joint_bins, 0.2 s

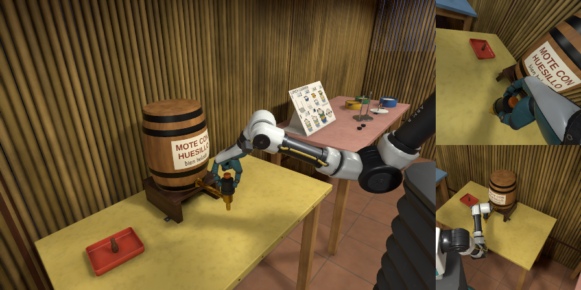R joints 15 15 98 8 -76 12, 516 -327 187, 0 1 -100, 98 -18 0, 32, tips 16 22 124, 24 69 125, 6 70 125, -11 43 55, -22 41 51. Torso joints 456. Base. Camera 414 359 621, 17 -90 -40, -99 -16 -5

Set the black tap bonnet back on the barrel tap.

138 103 110 59 115 199 46 128 128 128 128 128 128 128 128 128 128 128 128 128 128 128 128 128 128 128
